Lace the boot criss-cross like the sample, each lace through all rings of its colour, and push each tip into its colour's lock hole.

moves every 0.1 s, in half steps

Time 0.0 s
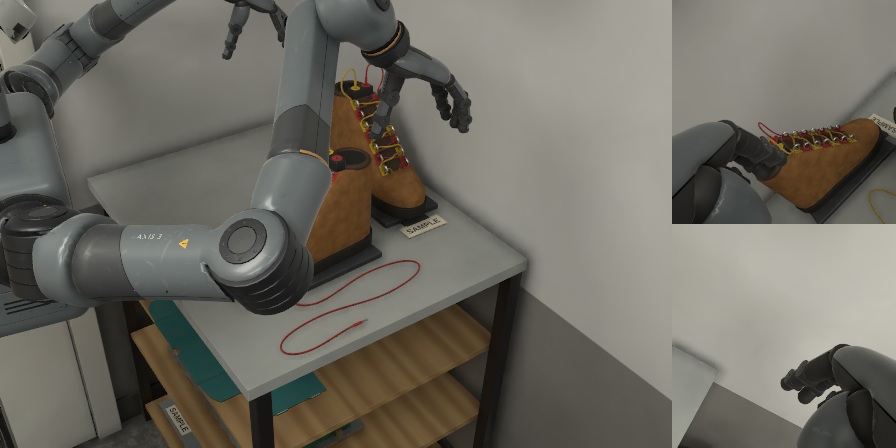C535 R529632499501600500592499538096t517487622i529606624m506607625r482607621e480628413 L464646599501600500408501461096t517513622i529394623m506393625r482393621e372654610

hold
Lm500502500
Lm500519499r501511502
Lm500544486r504542495
Li500501500m500555464r505563468
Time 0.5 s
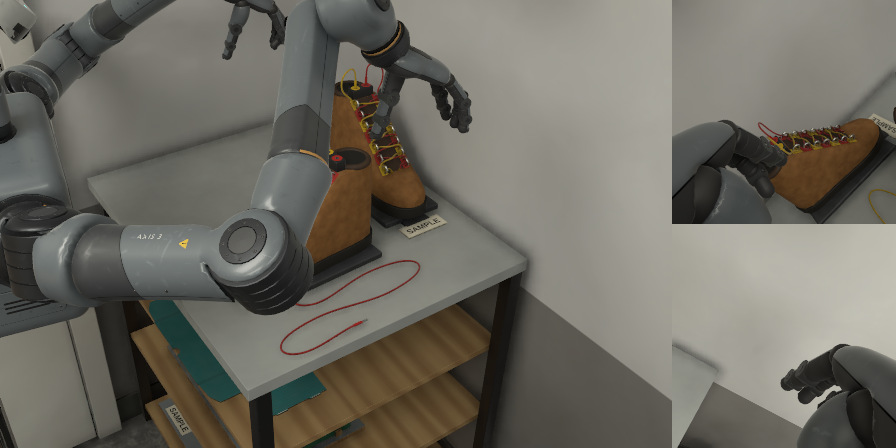C535 R529632499501600501592499538096t517487622i529606624m506607625r482607621e480628413 L464646599501600500408501461085t517513622i529394624m506428617r485424620e372654610

Lm500540458r503550450
Lm500517470r501523457
hold
Lm500502493r500501493
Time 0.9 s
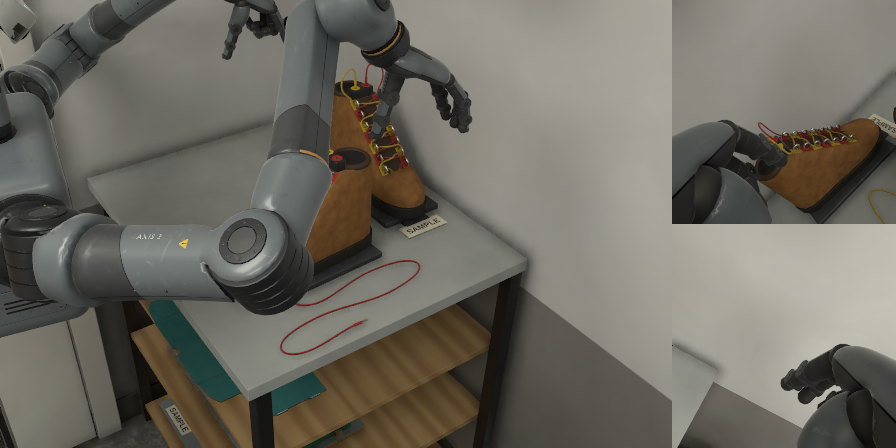C535 R529632499501600501592499539096t517487622i529606624m506607625r482607621e480628413 L464646599501600500408501461071t517513622i529395624m506456579r487461571e372654610

Lm500501495r500499495
Rm500498500 Lm500500497
Rm500481499r501490501
Rm500456486r504458495
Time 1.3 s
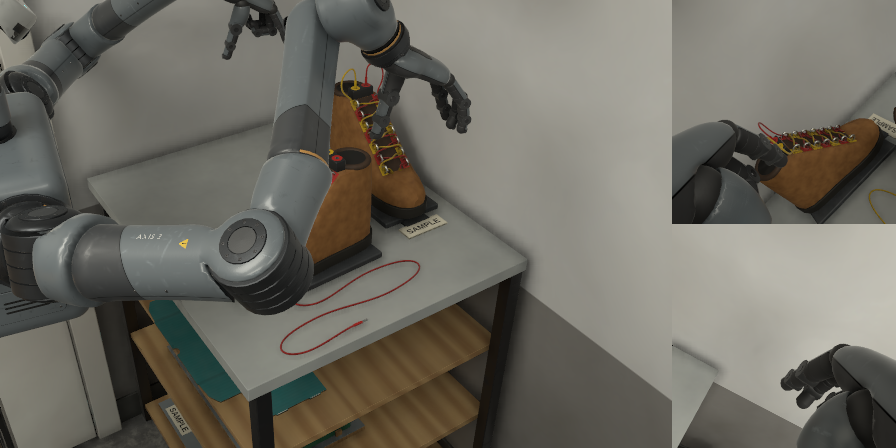C535 R529632499501600501592499539096t517487622i529606624m506594624r483599622e480628413 L464646599501600500408501461071t517513622i529395624m506456575r487460567e372654610

Ri500499500m500445464r505437468
Rm500459458r503450449
Rm500483470r501478455
Rm500496487
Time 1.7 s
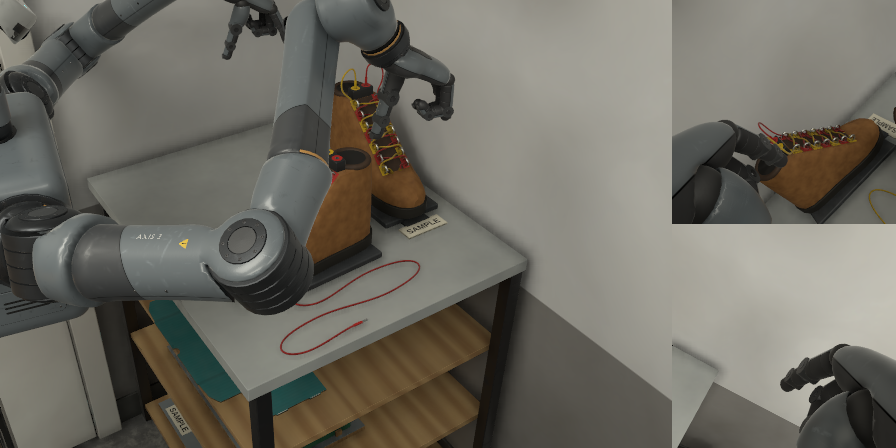C535 R528632499501600501592499538071t517487622i529605624m506544581r487540571e480628413 L464646599501600500408501461071t517513622i529395624m506456575r487460567e372654610

Rm500499494r500500492
Ri500499501m500500495 Li500501501
R500498498501496504500t500506502i499489502 L505502495498504500500t500494502i499511502
R501494494503490512500t500511502i498484500 L515504484494510501500t500489502i499517500
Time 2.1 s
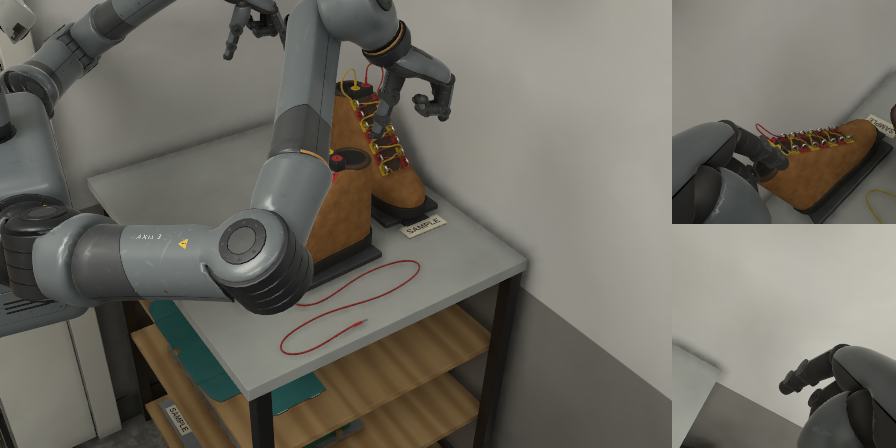C535 R528631499498600501591501541065t517490623i528598625m506544575r487540567e480628413 L465646598500600499407500463064t517510623i528402625m506456575r487460567e372654610

R503490489510480522500t500512501i499487498 L531506468488520503500t500488501i499513498
R506486484515468535500t500511499i499490492 L550510451482530502500t500489499i499510492
R507488480521462542500t500510494i499489486 L561514438478538503500t500490494i500510486
R506494482527462545500t500512487i499489487 L566518432478540503500t500488487i499511487
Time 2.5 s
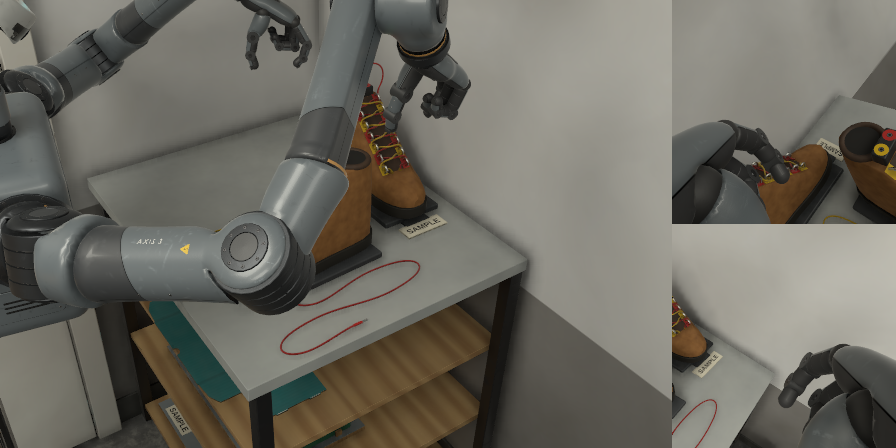C535 R528629496470595510576517563039t517506621i527579614m506544575r487540567e480629413 L476649587496599486401494487039t517494621i527420614m506456575r487460567e383657609

R506500484534464545500t500511485i499490492 L565518431480538503500t500489485i499510492
R505506488539466542500t500510490i499490498 L565518431483538504500t500490490i499510498
R506514490543470541500t500510496i499489500 L563522431484534504500t500490496i499511500
R506522492549474540500t500510499i499488500 L561526430488530503500t500490499
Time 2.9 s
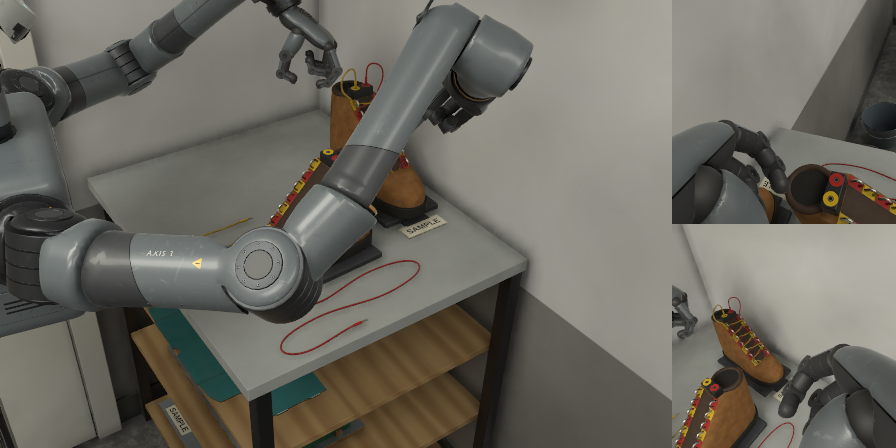C535 R528630494438575524551515584019t517520608i526566609m506544575r487540567e482636417 L490653571487596476402490516019t517480608i526433609m506456575r487460567e400659603

R505526495552480537500t500511499i499494499 L559530430490528502500t500489499i499505499
R505528497554484534500i500496499 L557534430494524499500i500503500
R505532497556488534500t500506500 L553542431498520499500t500498500i500501500
R503534497558492533500t500498500i500498500e493574496 L550546434500518500500t500501499i499507498m500500498r500500499
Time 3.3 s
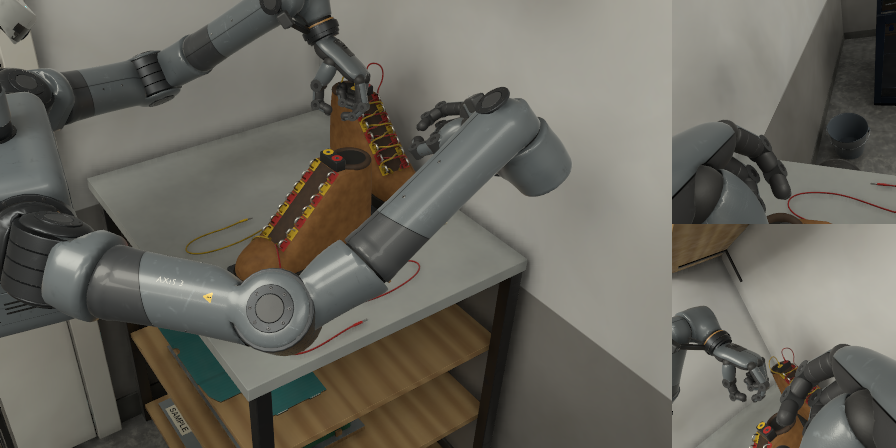C535 R529636494419541541540489591006t517530608i525561608m506544575r487540567e483650417 L502662556481595476406490534009t517472608i525437609m506456575r487460567e413661595

R501536498559494533500t501503498i500491497m500500498r500500498e489576497 L543548440502512500500t500502500i500501500m500500499r500499500
R499538496561498530500t500501500i500500501m500499500r500501500e483596506 L537544448505508497500t500498500r500500501
R499542496561502530500t500503500i500502501m500500501r500500501e472616521 L524532465505506497500t501493498i500504498m500500499r500500499
R497544495561504530500t500502499i500500499m500500501r500500501e462624540 L510516483t500498500i500499500m500500501r500501500
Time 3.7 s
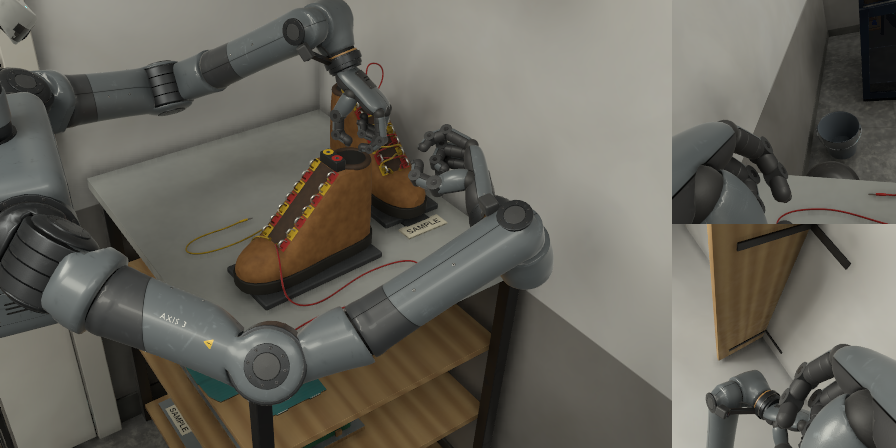C535 R529642493413505550544462581004t518531607i525559609m506544574r487541566e479671419 L509670546480596480409489539006t518470607i525440608m506456574r487460567e420663589

R496548493559506531500t500502500i500502500e451624553 L503506495t500498499i500501499m500500501
R496552491559510531500e440618566 Lt499501501i500497501r500500501
R493558489559514531500e430608577 Li500498501
R492566485555516532500e426590576 Lt500501501
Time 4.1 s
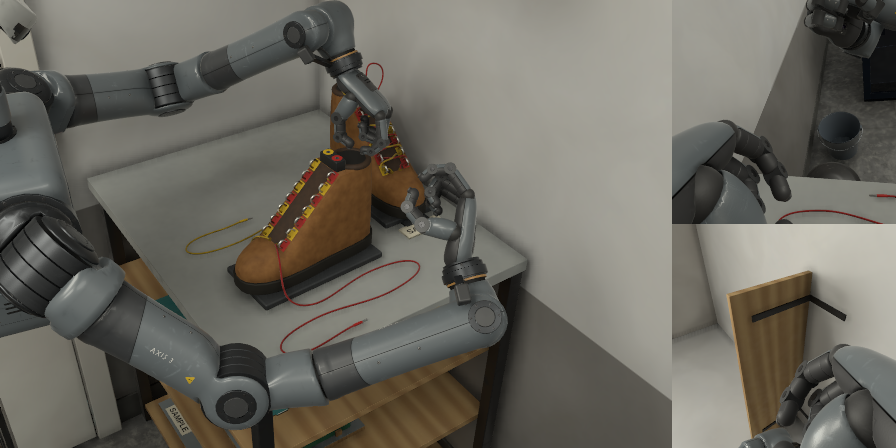C535 R528654491423458548564442551003t518533607i525560609m506544575r487540567e466696433 L510670546481596480409490539005t517469607i525438609m506456575r487460567e420663588

R494562485546514528500e435562561
R493548487536512520500
R494530493521508511500
R497512497
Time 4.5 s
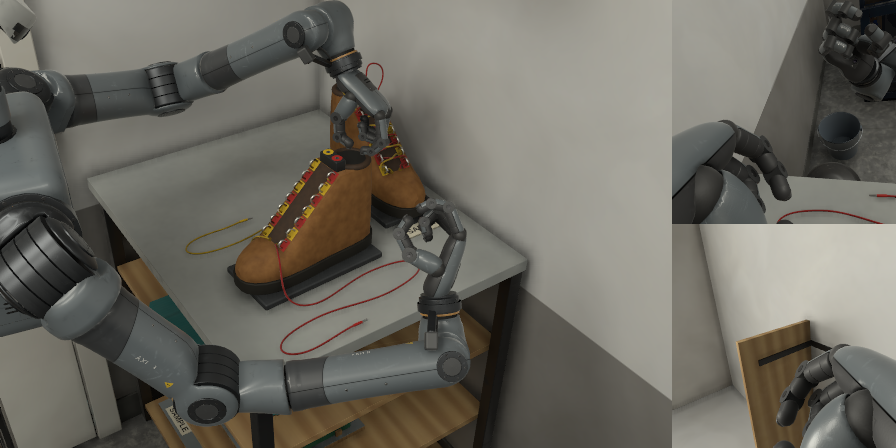C535 R528663489434438542575442532003t518533607i525560609m506544575r487540567e455706442 L510670546481596480409490539006t517470608i525438609m506456575r487460567e420663588

hold
R500500500
hold
R500500500500500500500
hold
R500494500 L500494500
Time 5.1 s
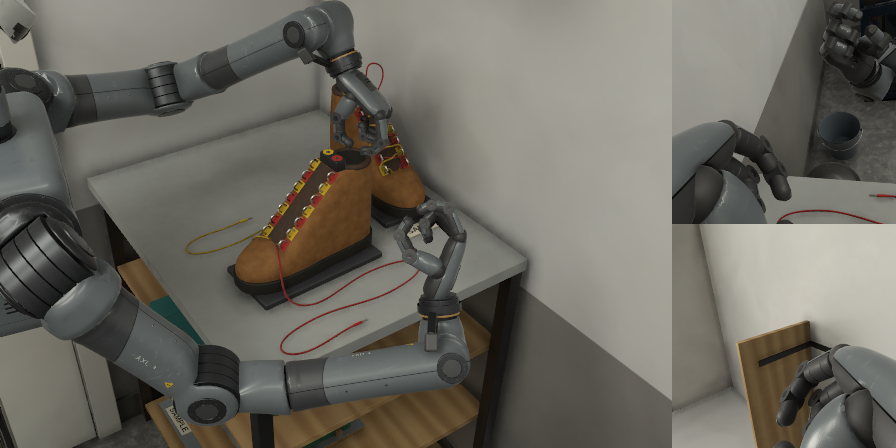C535 R528663488434438542575442532003t518533607i525560609m506544575r487540567e455706442 L510670546481596480409490539006t517470608i525438609m506456575r487460567e420663588

R498480500e498482500 L500480500e500480500
R498462500e500464500 L498464500e498464500
R498452500e500456500 L498452500e500456500
R498452500e500458500 L498452499e502456500
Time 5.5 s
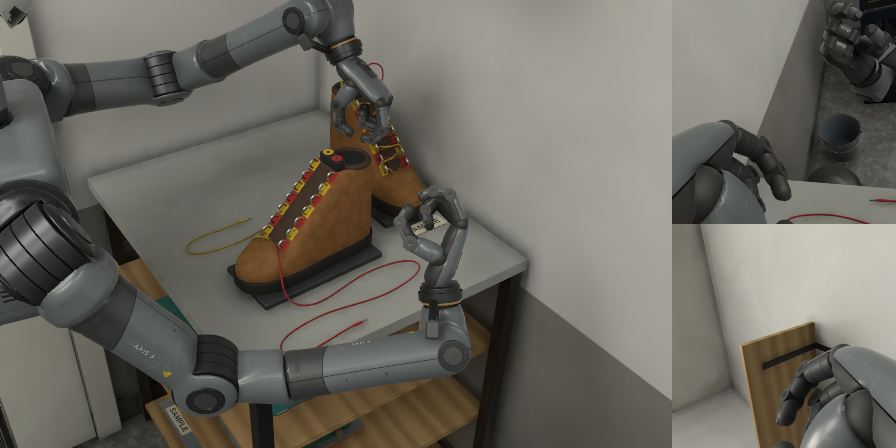C535 R528656488434438542575442532003t518533607i525560609m506544575r487540567e455700442 L510663546481596480409490539006t517470608i525438609m506456575r487460567e420657588

R500458500e500458500 L500458498e500458500
R502474500e500462500 L500474500e498466500
R500490500 L500490502
R500498500
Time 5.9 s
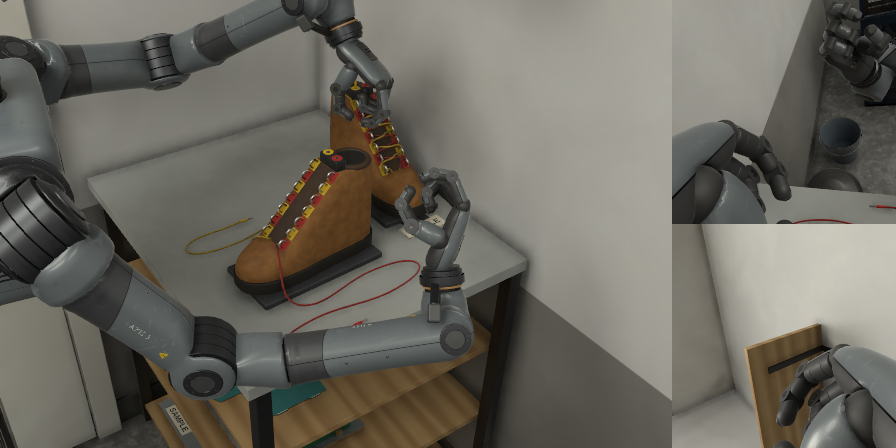C535 R528649488434438542575442532003t518533607i525560609m506544575r487540567e455693442 L510657546481596480409490539006t517470608i525438609m506456575r487460567e420650588

L500500500
hold
hold
B499500499
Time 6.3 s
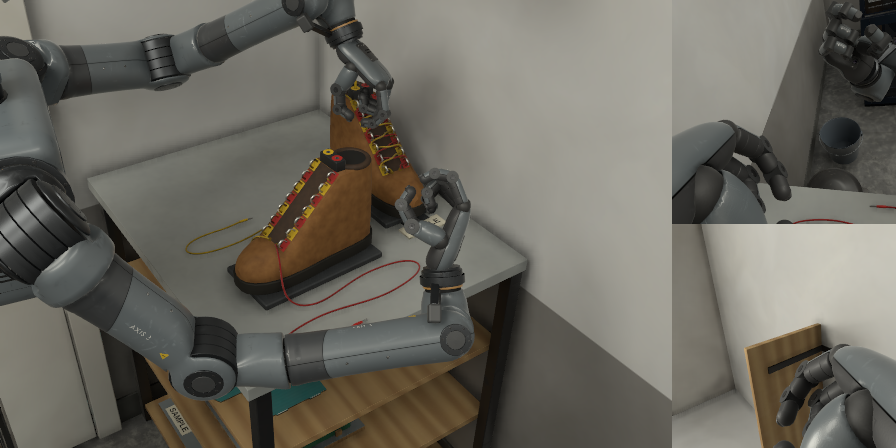C535 R528649488434438542575442532003t518533607i525560609m506544575r487540567e455693442 L510657546481596480409490539006t517470608i525438609m506456575r487460567e420650588

B495500492
B486500479
B477501464
R494496491 L494494491 B468501450
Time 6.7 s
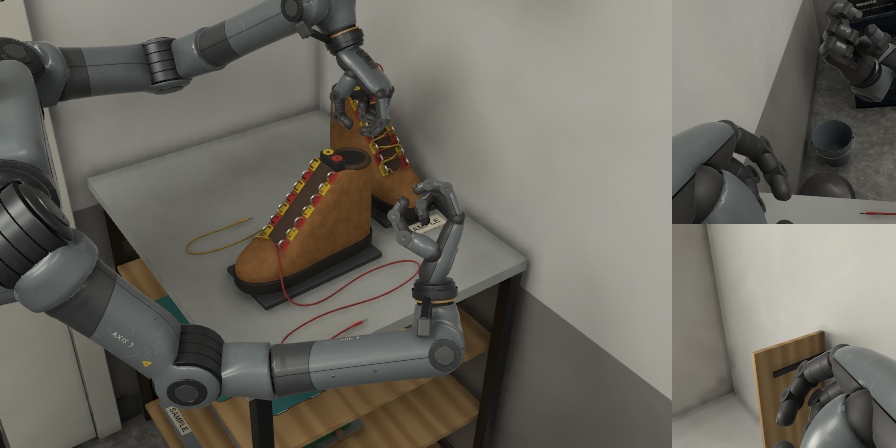C535 R524650479436438545576442528003t518533607i525560609m506544575r487540567e448693436 L509658537479596480411490544006t517470608i525438609m506456575r487460567e421650583

R493496489 L495494489 B462502441
B456503434
R498498499 B453503429
B451503429
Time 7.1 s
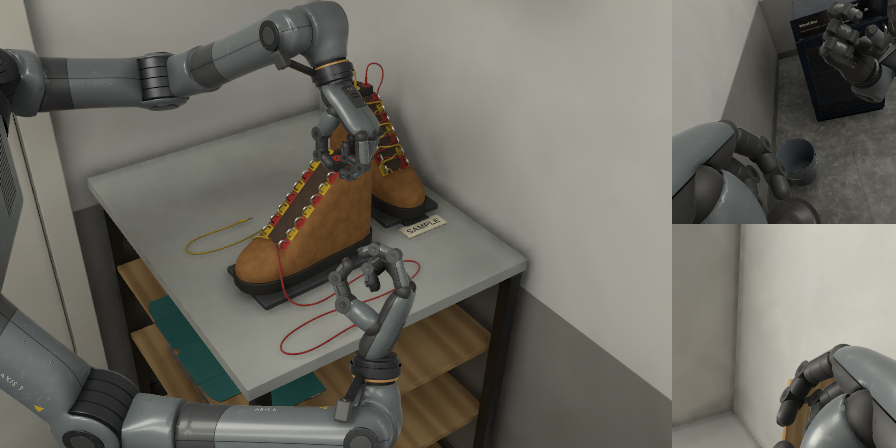C535 R502650441446438557580442512003t518533607i525560609m506544575r487540567e420693415 L499657501476596485421490561006t517470608i525438609m506456575r487460567e423650566

B451503429
L498498500 B453503430
B457503435
B462503444
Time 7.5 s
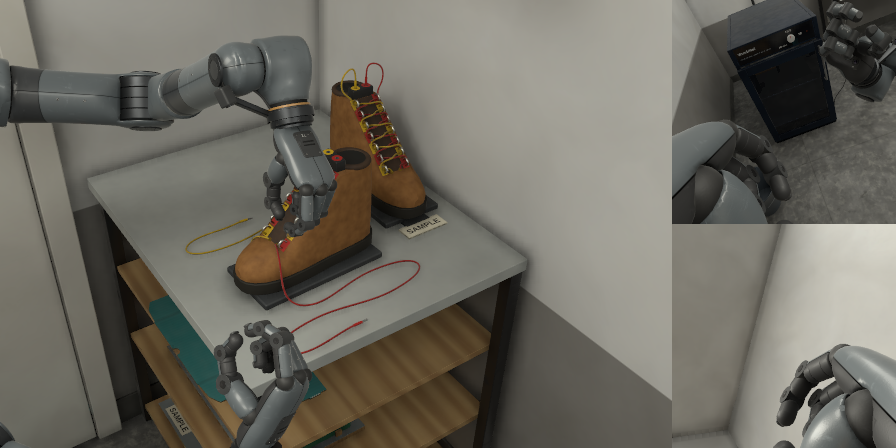C535 R470649408460438567581442495003t518533607i525560609m506544575r487540567e385693400 L480657467474596491436490576006t517470608i525438609m506456575r487460567e421650546

R503500503 L503502503 B469502456
R503500505 L503502505 B477501470
B486501483
R508502506 L506504507 B496501493
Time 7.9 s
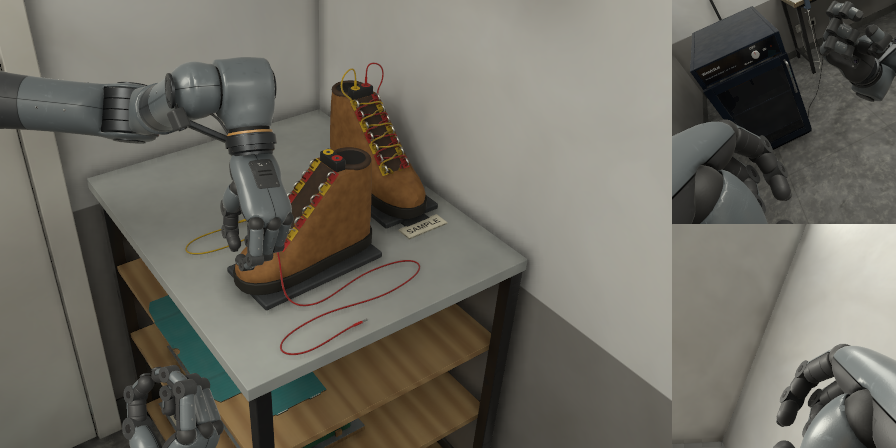C535 R452649395467438571580442486003t518533607i525560609m506544575r487540567e366693396 L468656453473596494445490583006t517470608i525438609m506456575r487460567e417650538

B506501496
B517501492
L506502499 B528500485
B538500478
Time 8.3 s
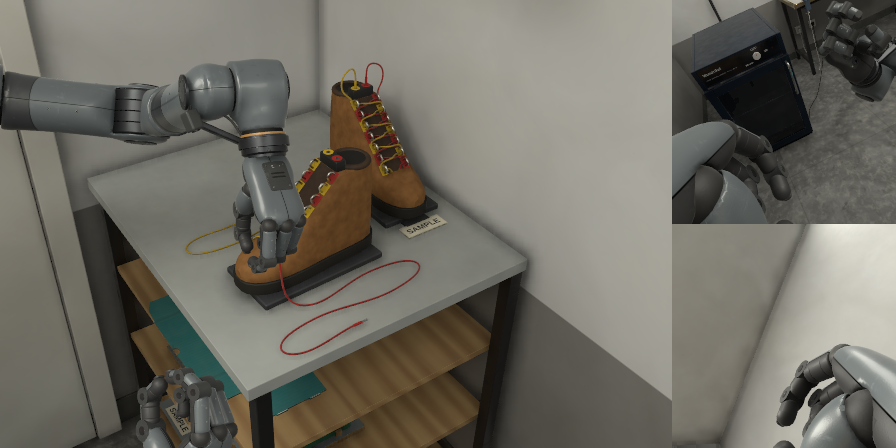C535 R458649393468438572580442486003t518533607i525560609m506544575r487540567e372693395 L474657451473596494446490583006t517470608i525438609m506456575r487460567e424650535

B546499474
B552499472
R501502498 B557498471
B560498471
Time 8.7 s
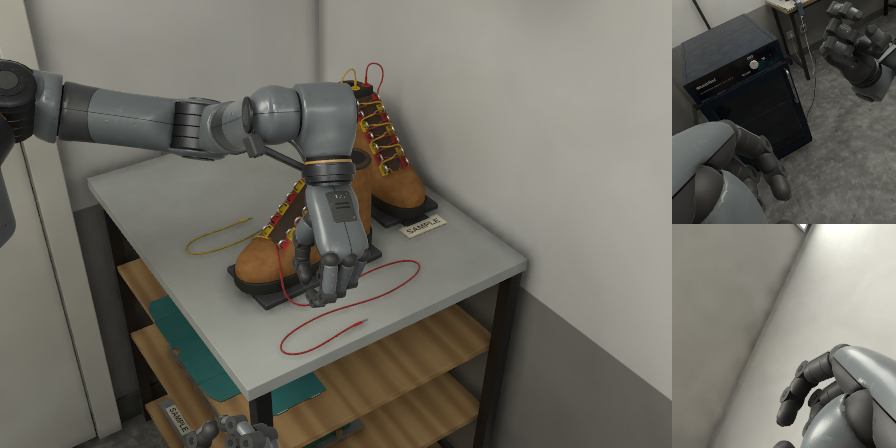C535 R474649377473438574579442479003t518533607i525560609m506544575r487540567e388693386 L495657434472596496452490587006t517470608i525438609m506456575r487460567e451650522

L500500498 B561498472
B559498473
B556498475
B551498477
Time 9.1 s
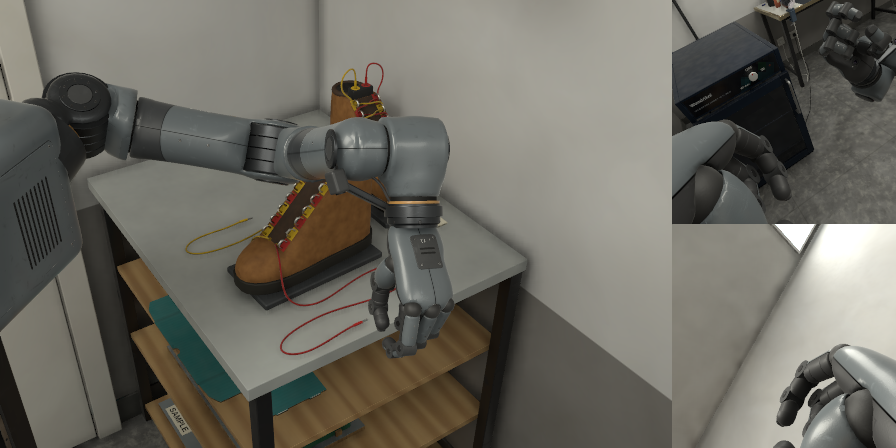C535 R491650359480438576577442473003t518533607i525560609m506544575r487540567e406693375 L517657413472596498460490591006t517470608i525438609m506456575r487460567e480650505

B544499481
R497498503 L497498503 B535499486
R497496505 B525499490
B514499494
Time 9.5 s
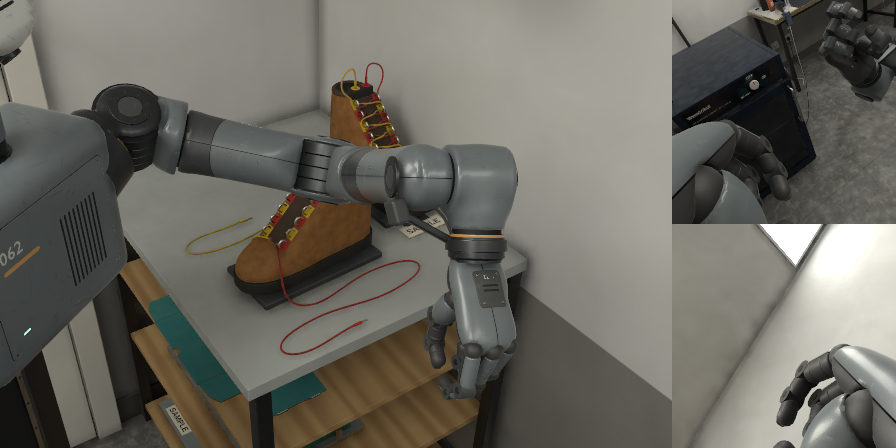C535 R501650347484438577575442469003t518533607i525560609m506544575r487540567e417693367 L530657400472596500465490593006t517470608i525438609m506456575r487460567e497650494

B504499501
B499499508
B498499517
B497499527
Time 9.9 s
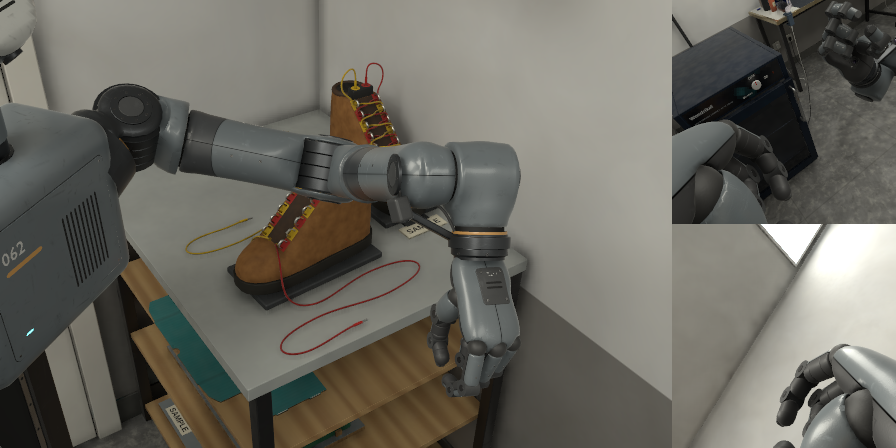C535 R503649349482438576576442470003t518533607i525560609m506544575r487540567e419693368 L530657402472596499463490592006t517470608i525438609m506456575r487460567e497650496

R505502503 L505502503 B497499536
B496499543
L501498504 B495499550
R499498502 B495499557
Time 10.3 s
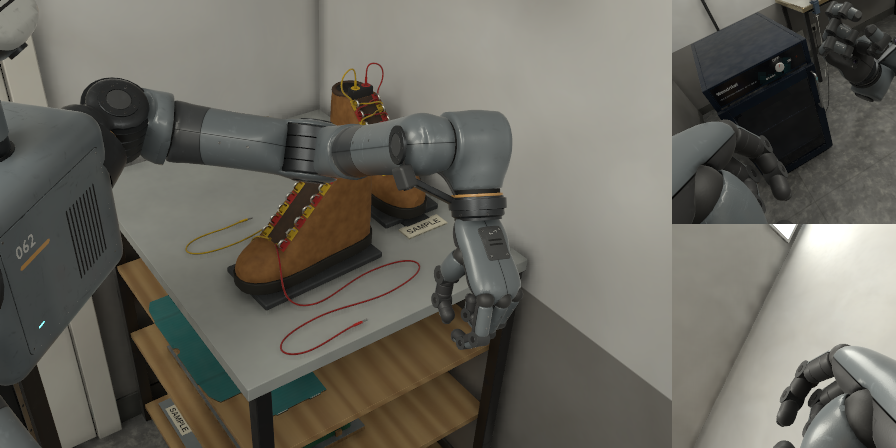C535 R513650363474438574579442479003t518533607i525560609m506544575r487540567e428693373 L534657419472596496453490588006t517470608i525438609m506456575r487460567e489650511

B494499563
L500500502 B493499568
R500500502 B493499572
B493499575
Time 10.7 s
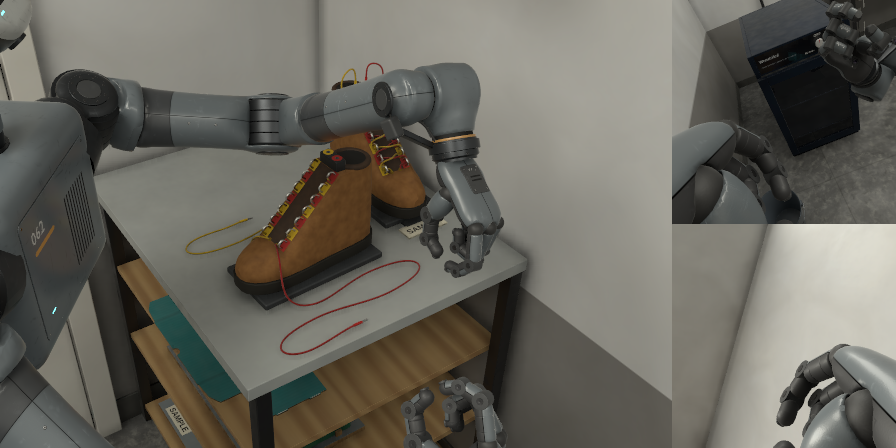C535 R527649395458438566581442497003t518533607i525560609m506544575r487540567e441693385 L535657455474596490434490575006t517470608i525438609m506456575r487460567e472650532

B493499577
B493499579
B493499579
B493499579
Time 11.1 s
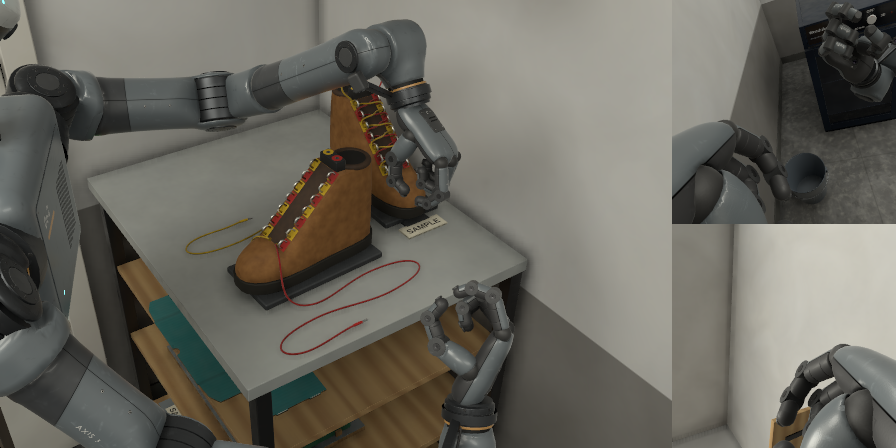C535 R533649432443438554580442517003t518533607i525560609m506544575r487540567e452693401 L526657492477596484418490557006t517470608i525438609m506456575r487460567e447650551

R498498500 B493499577
B493499574
B493499569
B494499564
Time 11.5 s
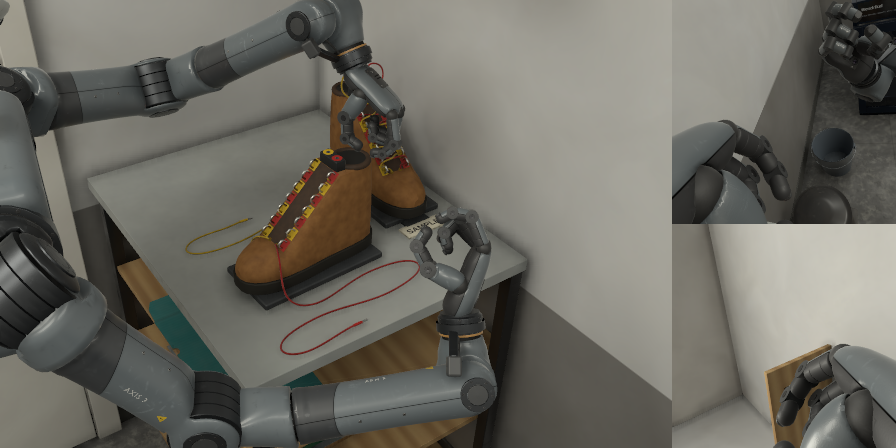C535 R530649468432438539573442535003t518533607i525560609m506544575r487540567e459693419 L510657524481596479407490536006t517470608i525438609m506456575r487460567e419650563

B495499559
R501500498 B496499553
B496499545
R501500498 L501500498 B497499537
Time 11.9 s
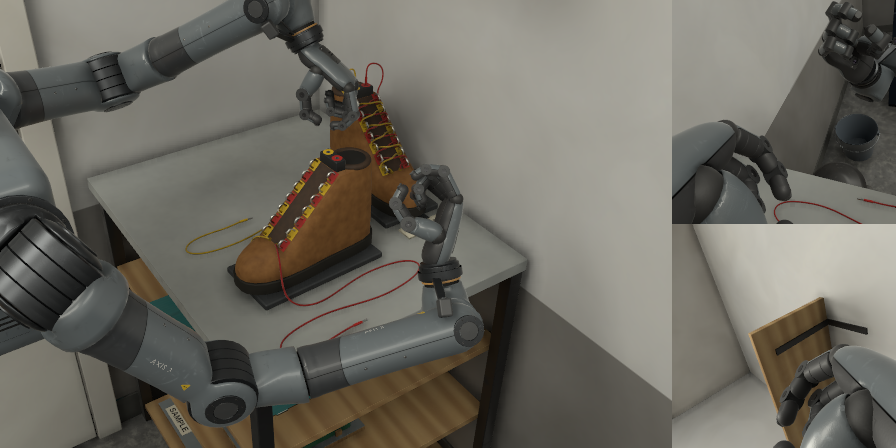C535 R524649492427438528567442546003t518533607i525560609m506544575r487540567e462693432 L495657544485596476403490520006t517470608i525438609m506456575r487460567e398650568

B498499529
R501500496 B498499520
L501500498 B499499511
R501500496 L501500496
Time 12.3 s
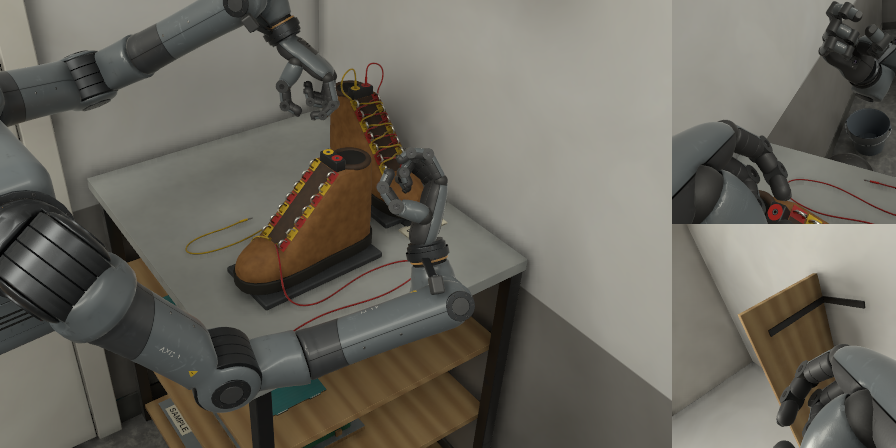C535 R520649501425438523564442551003t518533607i525560609m506544575r487540567e462693437 L488657551487596475401490514006t517470608i525438609m506456575r487460567e390650569

hold
L502500500
hold
hold
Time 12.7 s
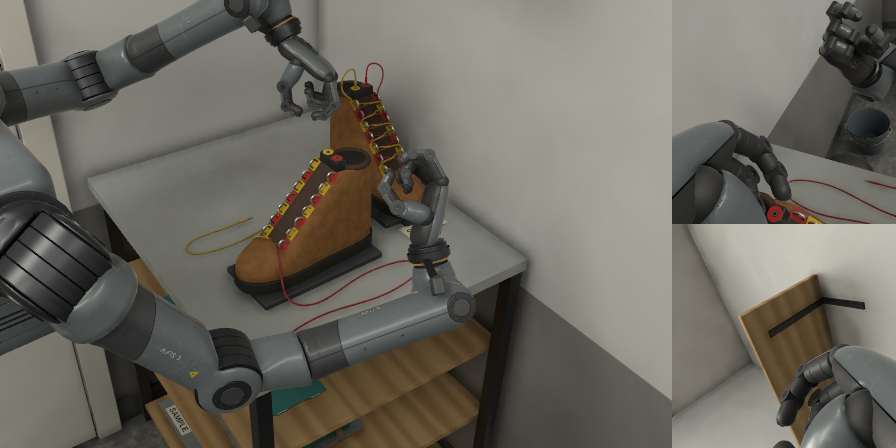C535 R520649500425438523564442551003t518533607i525560609m506544575r487540567e462693437 L488657551487596475402490514006t517470608i525438609m506456575r487460567e390650569

hold
hold
R500500500
hold
hold
